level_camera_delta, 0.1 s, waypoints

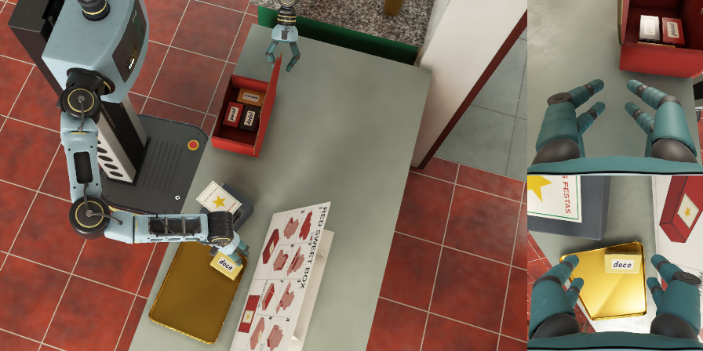R -111 1577 372, -1 100 1, 85 1 -53, 96, tips 19 -56 131, 19 56 131, -19 56 131, -19 -56 131. L 57 1630 989, -9 68 -73, -99 0 12, 30, tips 18 23 131, 19 -23 131, -19 -23 131, -19 23 131. Base. Camera 1685, 0 94 35, 100 0 0

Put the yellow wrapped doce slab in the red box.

R497528466499503500501t500500500i500501500m500500500r500499500 L500500500500500500499t500500500i500500500m500500500r500501500 B500500500
